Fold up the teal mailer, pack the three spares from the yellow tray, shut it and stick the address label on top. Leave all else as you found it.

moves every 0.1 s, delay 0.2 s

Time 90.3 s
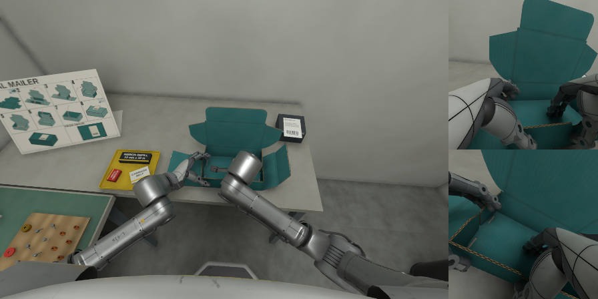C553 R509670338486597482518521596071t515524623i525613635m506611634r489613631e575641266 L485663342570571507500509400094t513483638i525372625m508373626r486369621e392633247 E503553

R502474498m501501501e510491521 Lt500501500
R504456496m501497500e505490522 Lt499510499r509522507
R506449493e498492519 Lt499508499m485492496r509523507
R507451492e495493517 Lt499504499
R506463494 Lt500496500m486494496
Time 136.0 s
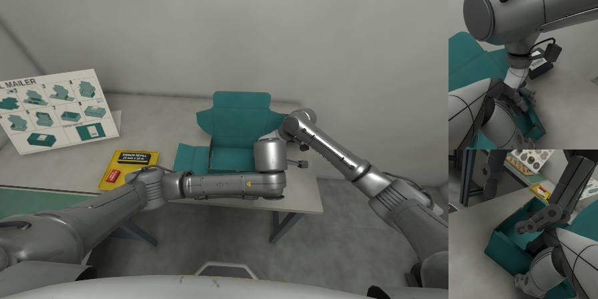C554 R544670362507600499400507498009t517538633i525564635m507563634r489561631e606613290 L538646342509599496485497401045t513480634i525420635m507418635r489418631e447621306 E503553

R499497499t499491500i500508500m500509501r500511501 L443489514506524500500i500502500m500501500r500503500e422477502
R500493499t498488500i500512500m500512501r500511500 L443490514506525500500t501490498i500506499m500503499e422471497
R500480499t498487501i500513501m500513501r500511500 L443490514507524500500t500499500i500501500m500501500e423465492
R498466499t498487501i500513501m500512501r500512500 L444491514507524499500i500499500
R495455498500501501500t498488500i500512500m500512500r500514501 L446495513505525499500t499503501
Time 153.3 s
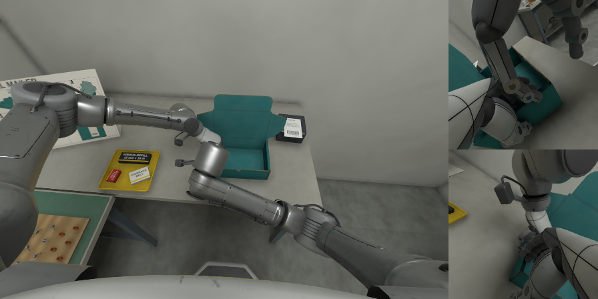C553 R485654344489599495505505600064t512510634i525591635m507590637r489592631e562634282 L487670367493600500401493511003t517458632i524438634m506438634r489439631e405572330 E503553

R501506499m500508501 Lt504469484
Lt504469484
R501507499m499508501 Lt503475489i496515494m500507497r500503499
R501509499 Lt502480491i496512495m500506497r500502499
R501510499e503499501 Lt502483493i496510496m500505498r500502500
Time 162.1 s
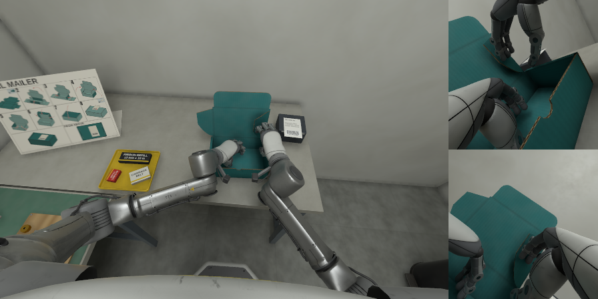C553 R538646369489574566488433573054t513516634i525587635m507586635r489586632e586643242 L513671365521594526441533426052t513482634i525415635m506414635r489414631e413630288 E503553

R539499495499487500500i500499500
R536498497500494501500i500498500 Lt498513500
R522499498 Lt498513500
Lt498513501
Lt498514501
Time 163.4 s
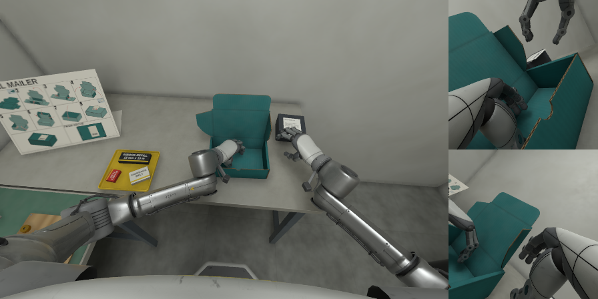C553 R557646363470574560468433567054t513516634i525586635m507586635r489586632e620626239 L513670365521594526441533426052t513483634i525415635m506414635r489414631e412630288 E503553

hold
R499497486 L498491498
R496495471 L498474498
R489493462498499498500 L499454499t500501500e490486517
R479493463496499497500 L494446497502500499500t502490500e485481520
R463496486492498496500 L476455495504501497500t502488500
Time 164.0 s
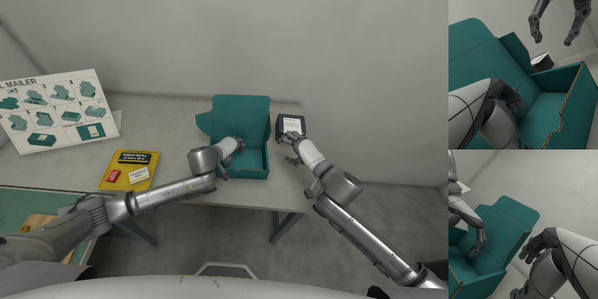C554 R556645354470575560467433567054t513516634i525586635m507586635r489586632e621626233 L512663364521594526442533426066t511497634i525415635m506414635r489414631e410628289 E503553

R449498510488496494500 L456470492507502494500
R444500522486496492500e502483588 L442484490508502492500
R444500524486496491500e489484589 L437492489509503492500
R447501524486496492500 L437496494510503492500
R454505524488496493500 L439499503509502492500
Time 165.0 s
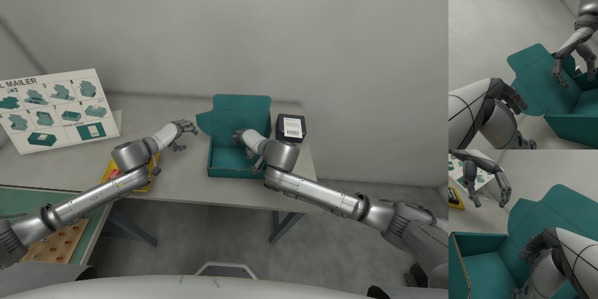C554 R518655364483594529451467581054t513516634i525586635m507586635r489586632e612619279 L465646372542579545447561442054t513485634i525415635m506414635r489414631e375615268 E503553

R501521499e494506494 L496508528503501498500
R501516499e496503497 L513506514
R501513499e495504497 L522502503
R501511498e495505497 L516500498
R502509498e496504497
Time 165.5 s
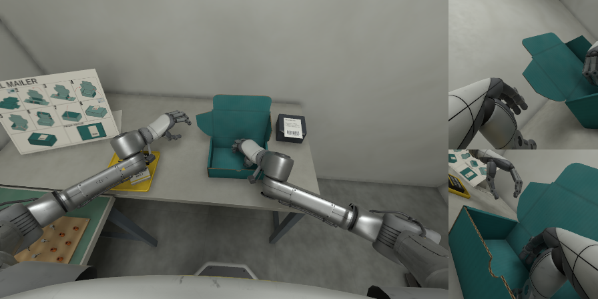C554 R518669364483594529451466580054t513516634i525586635m507586635r489586632e607625274 L460650387546575548449566446054t513485634i525415635m506414635r489414631e379614277 E503553

R501508499e497504498
Re497504498
Rt499496500
Rt499496501
Rt499495501
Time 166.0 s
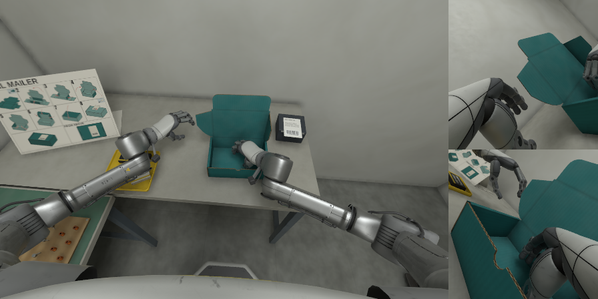C553 R518671365483594529451467580051t513519633i525586635m507586635r489586632e607625274 L462650388546575548449566446054t513485634i525415635m506414635r489414631e381616278 E503553

hold
Rt499494501 L501499500
R500507500501500501500
Rt499493501
hold
Rt499493501
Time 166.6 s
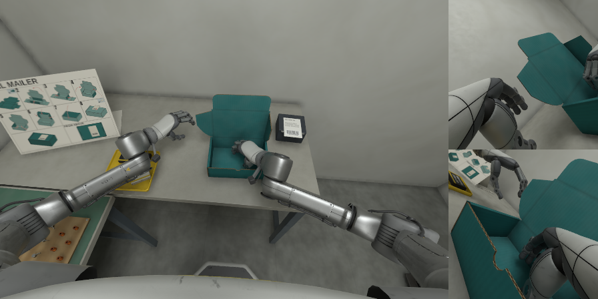C553 R518671365483594528450467580051t513518634i525586635m507586635r489586632e607625275 L462650388546575548449566446054t513485634i525415635m506414635r489414631e381616278 E503553

Rt499492501
L504499500501499500500
L510499499
R501507499t498491501 L513500494
L510500488
L509499482
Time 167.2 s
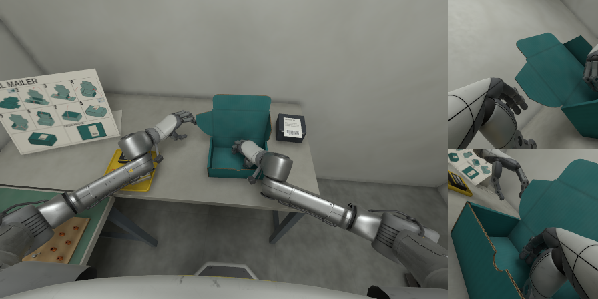C553 R518670365483595528450467580052t513518634i525586635m507586635r489586632e607625275 L465650387546574549449567446054t513485634i525415635m506414635r489414631e383618278 E503553

Rt498490501 L511499477
L515499476500499499500
L519499478500498500500i501498500
Rt498490500 L523499480501496501500
L522498483500492501500i502497500
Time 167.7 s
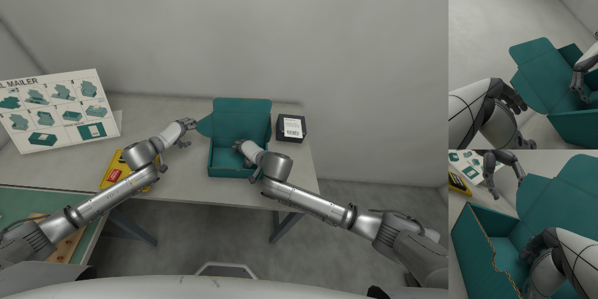C553 R519670365483594528450467580052t513517635i525586635m507586635r489586632e608625275 L471650377546574549451567445053t513485634i524416635m506414635r489414631e385623270 E503553

Rt498489500 L522497486500490500500
L523495489500489500500
Rt498488500 L524495492500490501500
L524495497501490501500i501497501
L522495500501490500500e544517490
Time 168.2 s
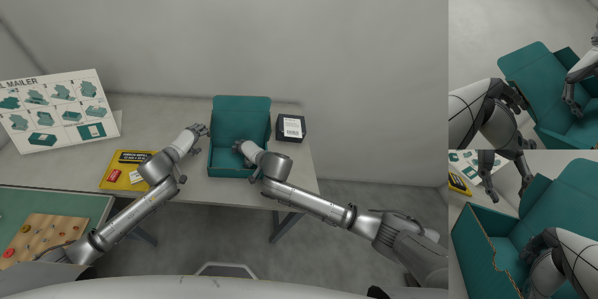C553 R518670365483594528450467580052t513518634i525586635m507586635r489586632e607625275 L482648369537574556460567437053t513484634i525415635m506414635r489414631e399636257 E503553

Rt498488500 L518496501500489500500
Rt498487500 L515498502500489500500
L514499504500489500500
L515499506500489500500i501497500e542506497
L515499507500489501500e536503502
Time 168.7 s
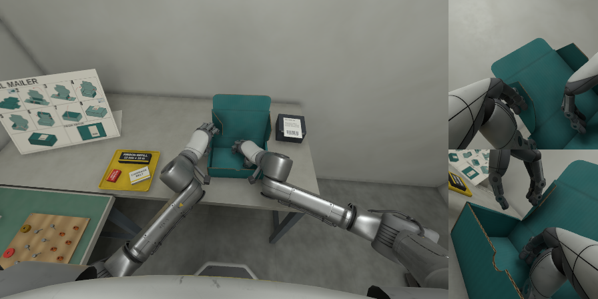C553 R518670365483594528450467580052t513517634i525586635m507586635r489586632e607625275 L490647370525574562473567431054t513484634i525415636m506414635r489414631e423645251 E503553

Rt498486499 L515499509500489501500e534501505
L514500511500489500500e531500509
Rt498486500 L513500511501490500500e526499510
L511500510501491500500i500497499e522498510
Rt498486501 L502499502500497500500e498499508
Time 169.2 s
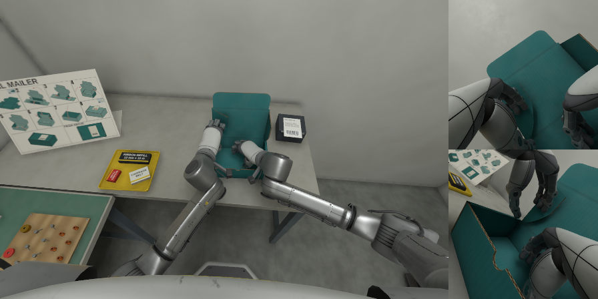C553 R518671365483594528450467580052t513517633i525586635m507586635r489586632e606625275 L497647375511574566488567427054t513484634i525414636m506414635r489414631e443646251 E503553

L489498490500508500500e457500506
R500500499 L478499482500517500500e427496505
R500486499 L472499479500522500500
R499468499 L467499483500524500500i499499501
R499452499501499500500t501504500 L463498490500523500500i499501501
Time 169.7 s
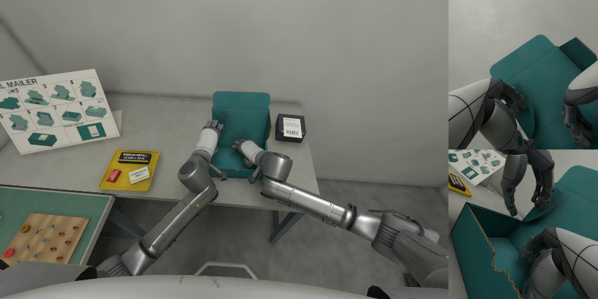C553 R518670365483594528451467581059t512510634i525586635m507586635r489586632e606625275 L493646371518574565480567429055t513484634i525412635m506414635r489414631e431646254 E503553

R505448493500499500500t502510500 L461498496499517500500i500502500
R517453484499499499500t502511500 L461499499499509499500
R529465474497500498500 L468496496497504501500
R539478466496500498500e541471483 L480492487491501506500i500501500
R545486465496499498500e545467474 L487490479485500510500
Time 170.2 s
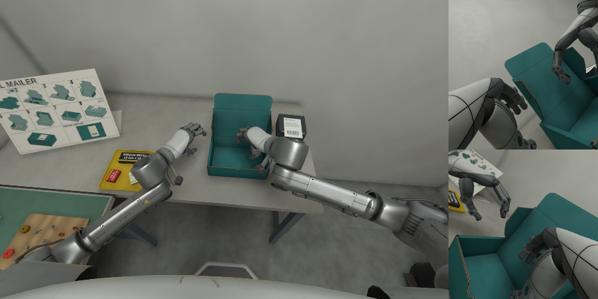C554 R523646360483595528450468580055t513514634i525586635m507586635r489586632e617615278 L475646367536574556460567437054t513484634i525414635m506414635r489414631e393632257 E503553

R549490470497497498500e545462469 L487489474481500512500e451438541
R553493480499494500500e545453468 L486489473480500513500
R557497493501490501500 L486490474480500513500
R557499502502488502500 L488492478483501511500
R554500506502488503500 L491494483487501508500
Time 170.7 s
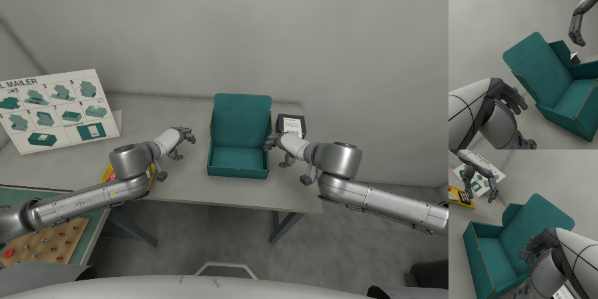C553 R548639346484596523444472578054t513515634i525586635m507586635r489586632e640596264 L465641355520593531450537421054t513484634i525415635m506414635r489414631e369606272 E503553

R545500506502490502500 L495495489492500505500
R533499504502492501500
R520499502501495501500
hold
R501500499
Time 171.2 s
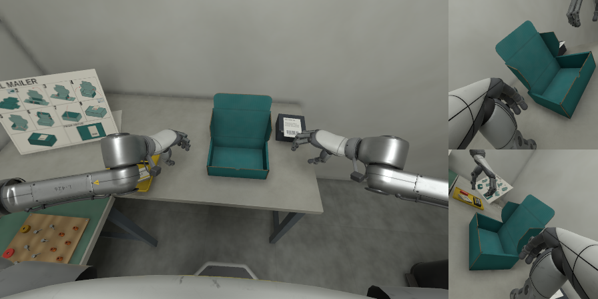C554 R572639348476594524431466564054t513516634i525586635m507586635r489586632e652569258 L461639348509598515447518417054t513484634i525415635m506414635r489414631e363591280 E503553

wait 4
Lt500502501i500496501m500499501r500501500
Lt498510502i500490502m501492501r499516494
Lt497519501i500480501m501483501r499536476
Lt497521499i500481500m501477500r500539455
Lt498515497m500482499r502525452
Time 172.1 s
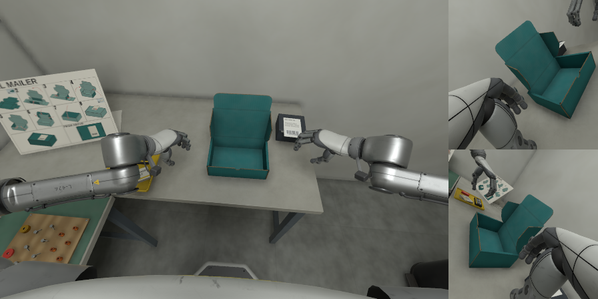C554 R573640348475594523431466564054t513516634i525586635m507586635r489586632e652566258 L461639348510598515447518417061t512488635i525410636m506412636r488418630e363591280 E503553

Li500492498m500490499
hold
Lt500501500r500500494
L497500499t500497501i500502501m500502500r500499496
L486500499499498500500t501493501i500506501m500505500r500499497
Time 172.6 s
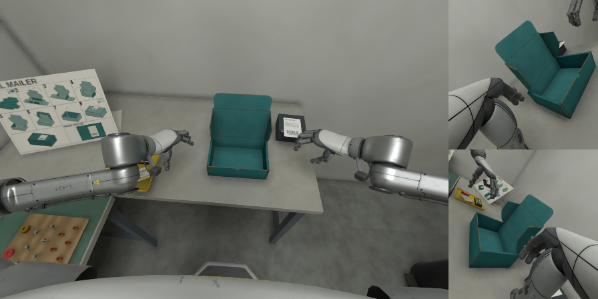C553 R573640348475594523431466564054t513516634i525586635m507586635r489586632e652566258 L461639348510598515447518417104t509509633i525388635m507388635r489458576e363591280 E503553

L472501498498496501500t502490501i500510501m500509500
L459502498497495501500t502490500i501508499m500510500
L450502498497493501500t502491500m500511500
L446502498497492501500t502491500i500504499m500511500
L444503497496492502500t501496500i500505500m500505500e482463477
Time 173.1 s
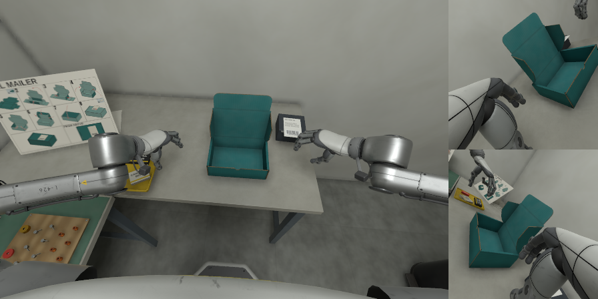C554 R573640348475594523431466564054t513516634i525586635m507586635r489586632e652566258 L450640348508599513451515414086t510499634i525399637m507396635r489457572e358585275 E503553

L443503497496492502500t501497500i500506500m500505500e485460480
L444503498496491502500t500498500i500505500
L444503498497491502500t500501500i500501500m500501500
L444503498497492502500t500495500i500502500m500503500r500500499
R500499499 L444503497496492502500t500500499m500501500r500500499
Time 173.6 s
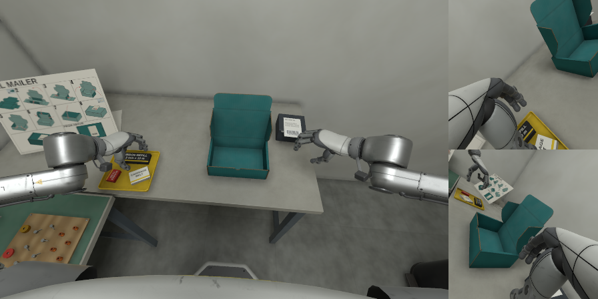C553 R573639348475594523431466564054t513516634i525586635m507586635r489586632e652566258 L420642347504600506465507407068t512491634i526406635m507407635r489457572e348565262 E503553

L446505497496492502500t500499500
L459516498497494502500i500501500r500500501
L473527499499496501500r500500501
L487529499
L497523498500499501500
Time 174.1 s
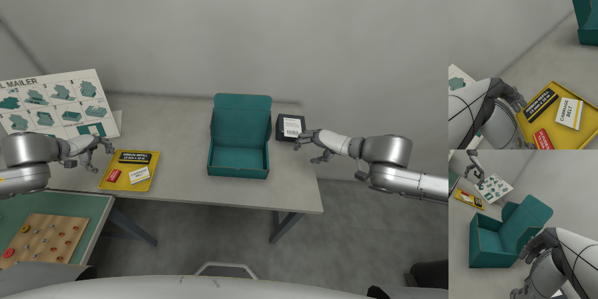C553 R573639349475594523431466564054t513516634i525586635m507586635r489586632e652566258 L391646346501600500478500402066t512490634i526408635m507409635r489457571e346552255 E503553

L501512499
hold
hold
L501499498
L501501499
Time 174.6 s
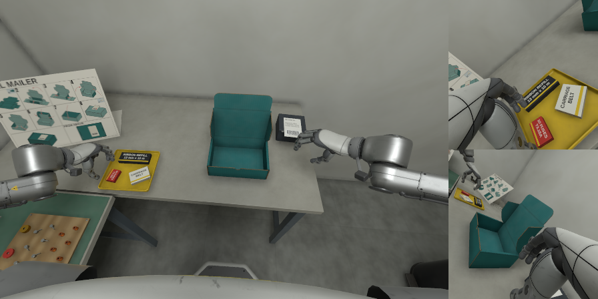C553 R573639348475594523431466564054t513516634i525586635m507586635r489586632e653566258 L388656346500600500480500402065t512490634i526408635m507409635r489457572e347561254 E503553

L502510500
L503519501500499500500
L503523501
L502522501500499500500
L502518501
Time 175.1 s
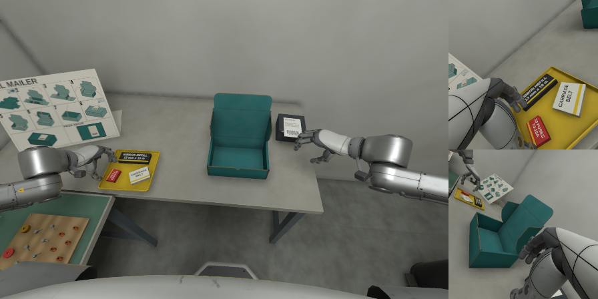C553 R573639349475594523431466564054t513516634i525586635m507586635r489586632e652566258 L389661346500600500481500402065t512490634i526408635m507409635r489457572e347566255 E503553

L501514500
L500511499e503510502
L501510499e503509503
L500505499e502506501
Le501503501
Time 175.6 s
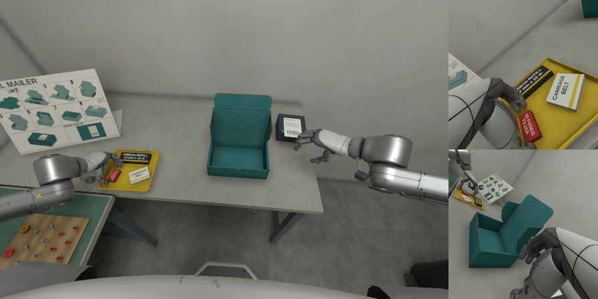C553 R573639348475594523431466564054t513516634i525586635m507586635r489586632e652566258 L389671347500600499481499402065t512490634i526408635m507409635r489457572e349575255 E503553

hold
hold
Lt500499500i500502500m500502500
Lt501496500i500505500m500505500
Li500505500m500505500
Lt501496500i500505500m500505500
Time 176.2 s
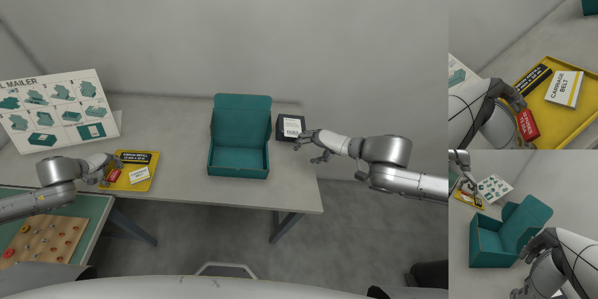C553 R573639348475594523431466564054t513516634i525586635m507586635r489586632e652566258 L389672347500600500482500402064t512490634i526409635m507410635r489457572e350577255 E503553

Lt501496500i500505500m500505500
Lt501496500i500505500m500505500
Lt501496500i500505500m500505500
Lt500501500i500505500m500501500
Li500505500
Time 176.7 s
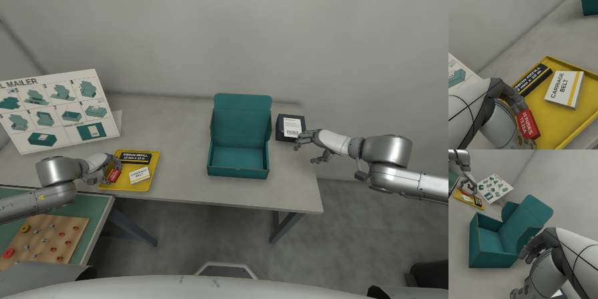C553 R573639348475594523431466564054t513516634i525586635m507586635r489586632e652566258 L389672347500600500481500402050t513484634i526417635m507417636r489457572e350577255 E503553

Lt500495500i500501500m500502500r500500499
Lt501489499i500501500m500504499r500500497
Lt501490499
Lt501491499i499504499m500505499r500500497
Lt501492499r500500497
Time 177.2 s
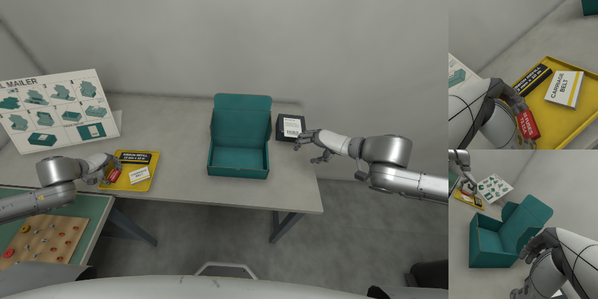C553 R573639348475594523431466564054t513516634i525586635m507586635r489586632e652566258 L389672347500600500481500402048t513483634i526419636m507419636r489457570e350577255 E503553

Lt500492499m500506499r500500497
Lt501492499r500500497
hold
L500498499t501492499m500505499r500499497
L500489499
